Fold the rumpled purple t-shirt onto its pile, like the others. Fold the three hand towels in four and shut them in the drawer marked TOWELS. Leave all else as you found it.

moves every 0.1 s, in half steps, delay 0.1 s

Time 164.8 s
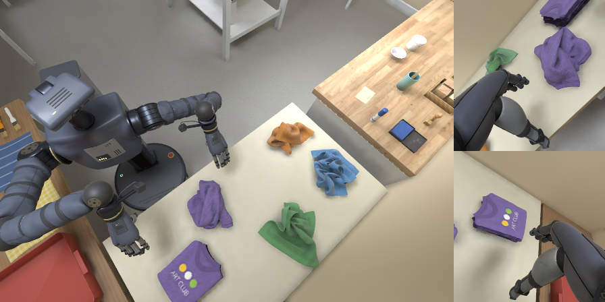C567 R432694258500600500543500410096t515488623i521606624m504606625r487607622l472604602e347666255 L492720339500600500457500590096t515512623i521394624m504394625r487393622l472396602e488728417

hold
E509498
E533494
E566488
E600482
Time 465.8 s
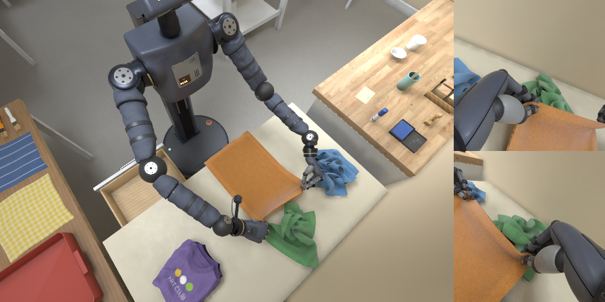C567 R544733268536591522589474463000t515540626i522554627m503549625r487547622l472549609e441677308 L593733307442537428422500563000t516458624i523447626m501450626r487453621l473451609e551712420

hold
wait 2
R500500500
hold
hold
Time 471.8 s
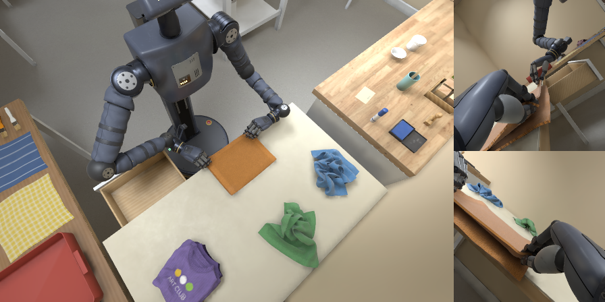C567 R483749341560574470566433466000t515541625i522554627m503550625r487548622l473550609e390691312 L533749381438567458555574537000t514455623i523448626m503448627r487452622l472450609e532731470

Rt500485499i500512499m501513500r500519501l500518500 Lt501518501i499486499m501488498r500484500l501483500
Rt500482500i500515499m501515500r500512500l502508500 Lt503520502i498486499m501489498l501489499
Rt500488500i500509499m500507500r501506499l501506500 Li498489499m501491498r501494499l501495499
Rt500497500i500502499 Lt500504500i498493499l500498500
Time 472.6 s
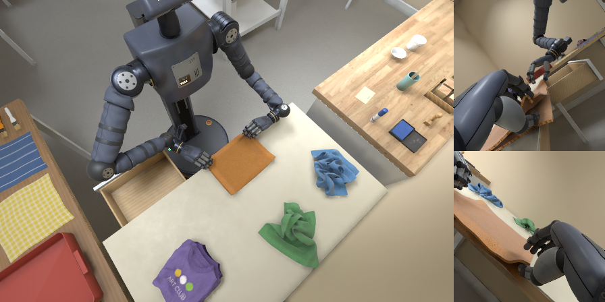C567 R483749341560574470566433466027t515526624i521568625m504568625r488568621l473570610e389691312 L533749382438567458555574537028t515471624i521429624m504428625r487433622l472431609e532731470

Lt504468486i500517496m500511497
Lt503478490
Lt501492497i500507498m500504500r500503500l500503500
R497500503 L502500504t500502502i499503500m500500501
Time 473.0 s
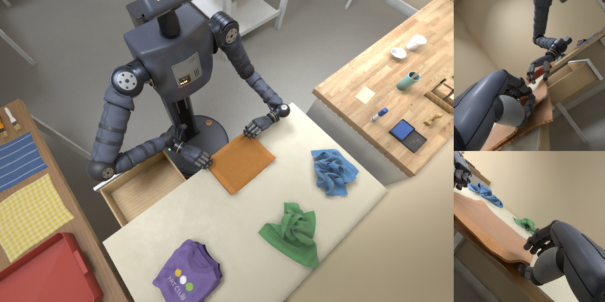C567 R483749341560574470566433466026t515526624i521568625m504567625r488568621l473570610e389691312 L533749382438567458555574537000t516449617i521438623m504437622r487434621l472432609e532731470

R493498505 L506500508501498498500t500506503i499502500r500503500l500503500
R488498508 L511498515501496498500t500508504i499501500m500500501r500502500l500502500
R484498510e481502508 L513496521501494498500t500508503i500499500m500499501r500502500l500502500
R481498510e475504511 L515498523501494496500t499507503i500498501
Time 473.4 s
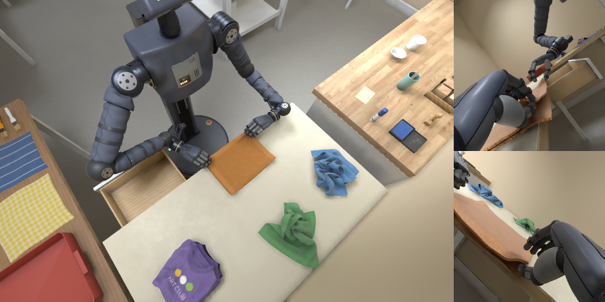C567 R481749343560574470566433466026t515526624i521568625m504567625r488568621l473570610e389691313 L535749384440568458555574539003t516455621i521438624m504437624r487438621l472436609e532731472

R481498508e475502511 L515498523501496496500t499505502
R483494504500498503500e476492507 L518498522503496497500t499504502i500498501
R483488502502494507500 L519500521t500503501
R484484500504490508500 L516502521r500501500l500501500
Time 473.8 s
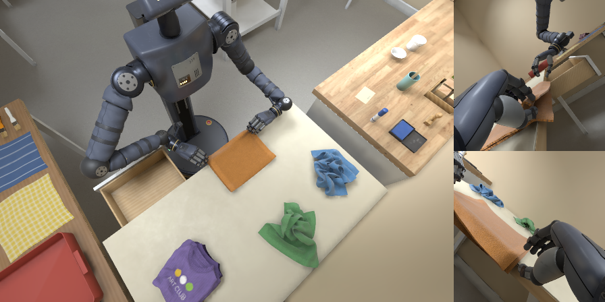C567 R477748344559575471568434467026t515526624i521567625m504567625r488568621l473570610e383690315 L539749389443570456556572542012t515462623i521436625m503435625r487439621l472437609e533730477

R486478499504490508500 L515502520
R487476497504492508500 L514502517t500501500
R490478497502494507500 L513502513
R493482496502494504500e471478510 L510500510
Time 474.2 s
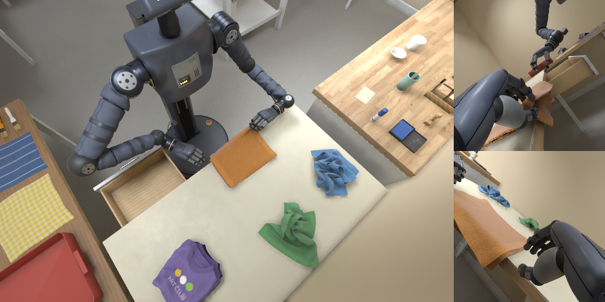C567 R474743344556580477574440470026t515526624i521567625m504567625r488568621l473570610e377683314 L542749393443570456556572542014t515464624i521436625m503435625r488440621l472438609e534728479

R494486498503496503500e473484511 L506500508t500501500
R496490499502498501500e482492509 L503500505
hold
hold
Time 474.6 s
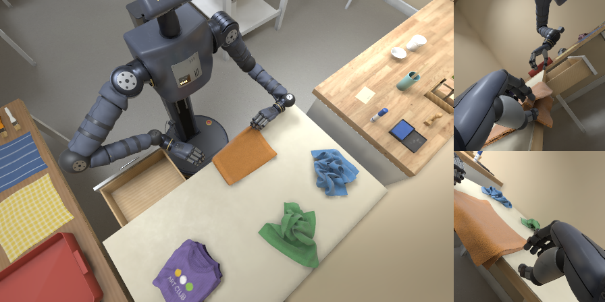C567 R473741344555581479576441471026t515526624i521567625m504567625r488568621l473570610e372679316 L543749394443570456556572542015t515465624i521436625m503435625r488440621l472438609e534728480

hold
hold
hold
hold
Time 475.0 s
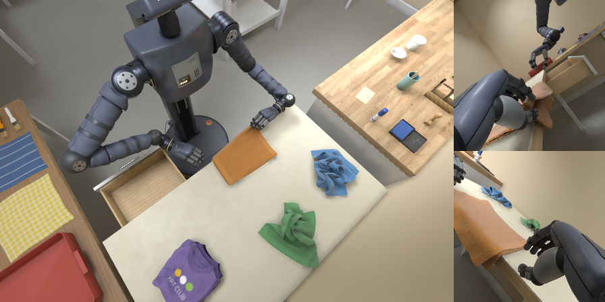C567 R473741344555581479576441471026t515526624i521567625m504567625r488568621l473570610e371679316 L543749394443570456556572542015t515465624i521436625m503435625r488440621l472438609e534728480

hold
hold
hold
Li500493500
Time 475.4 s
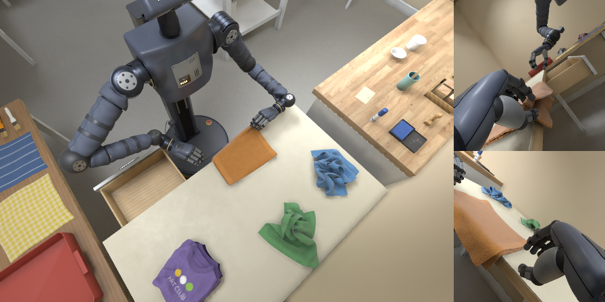C567 R473741344555581479576441471026t515526624i521567625m504567625r488568621l473570610e371679316 L543749394443570456556572542015t515465624i521436625m503435625r488440621l472438609e534728480

Li500488501
Li499485502
Li500485501
Li500485500
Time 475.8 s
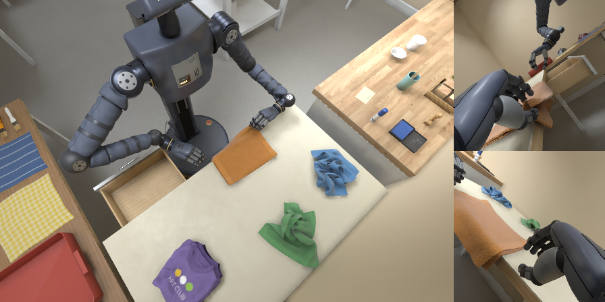C567 R473741344555581479576441471026t515526624i521567625m504567625r488568621l473570610e371679316 L543749394443570456556572542021t515465624i520422627m504435625r488440621l472438609e534728480

Li501485499
Li500489499
hold
hold
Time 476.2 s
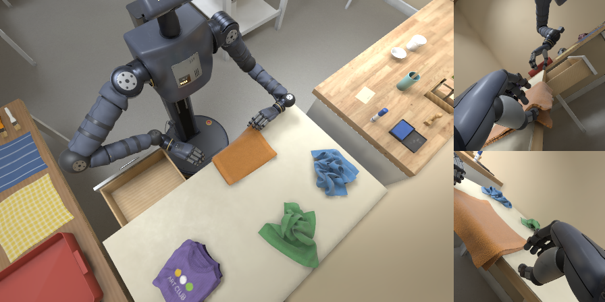C567 R473741344555581479576441471026t515526624i521567625m504567625r488568621l473570610e371679316 L543749394443570456556572542030t515465624i521405626m504436625r488440621l472438609e534728480

hold
hold
hold
hold
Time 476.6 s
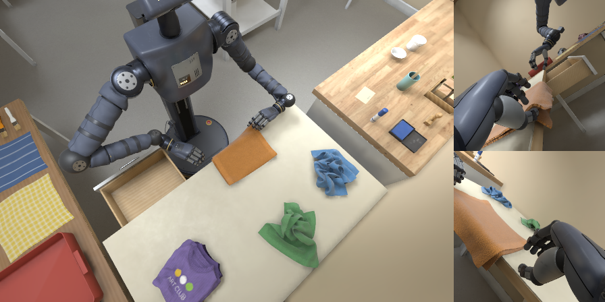C567 R473741344555581479576441471026t515526624i521567625m504567625r488568621l473570610e371679316 L543749394443570456556572542030t515465624i521404626m504436625r488440621l472438609e534728480

hold
R498498496500492500500t500493500i500507500m500507500r500507500l500507500 L508500506t500512501i500508500m500494501r500489500l500489500
R495496488500482500500 L515500513i500511500
R491494482500476500500 L520498517i500511500r500492500
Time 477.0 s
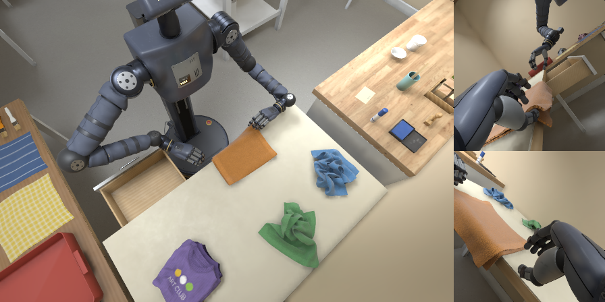C567 R473740343556581481577441474033t515523624i521571626m504571625r488571622l473574610e371678317 L544749395443570456556572542035t515471624i521409626m504432625r487434621l472432610e534728480

R490494481500472500500 L519496515i500511500
R491496482501470498500 L514492509501500498500i500511500
R491500482500468497500 L507486501504500495500i500512500
R490502481501468496500 L503468490508500491500t500497499i500499499m500501499
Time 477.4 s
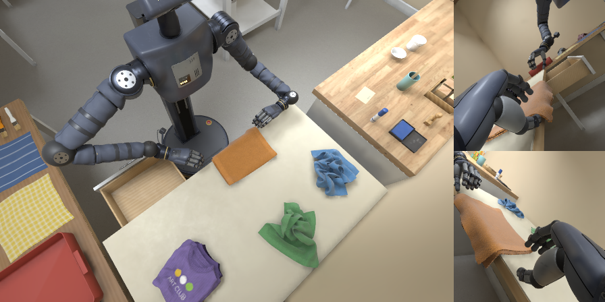C567 R471739340559580493580441491040t515519624i521574626m504574625r488575621l473577610e363670320 L548748397444571457556571543035t515477625i521423626m504430626r487429621l472427609e536726481

R490502481501470496500 L501450477511500486500t500500499i500504500m501500500
R491504482501472496500 L500440466514502483500t500501500
R493504486501470493500 L500440459514500483500m500499500
R496504489502470494500 L498452452512500482500
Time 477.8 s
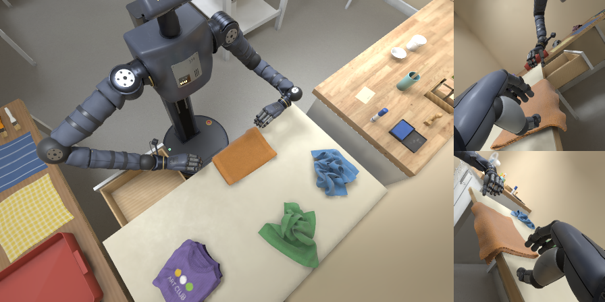C567 R469740336562578507578438509040t515519624i521574626m504574625r488575621l473577610e361666321 L548738392452580464564560548032t515477624i521428626m504430625r487429621l472427609e541724480

R495506491501472496500 L493470445512500482500
R495506493501478496500 L485482436512500482500
R497504495503482497500e512506492 L474490427512502482500
R497504495503484497500 L466494425512502482500
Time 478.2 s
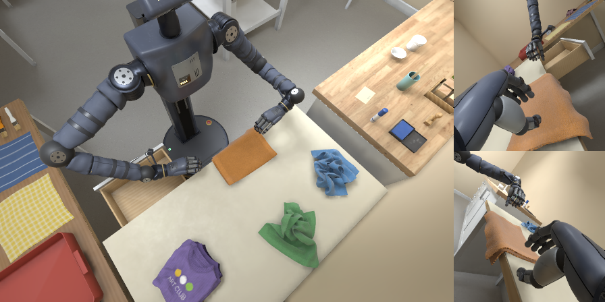C567 R468741335562576519572435523040t515519624i521574626m504574625r488575621l473577610e365666317 L546732380463589473571546553033t515477624i521429626m504429625r487429621l472427609e549722472

R497504495503486497500 L463494425511500483500
R497504495501488498500 L462496427510500485500
R498504496501490498500 L460498429509502486500
R500502497501490498500 L460496429509502486500
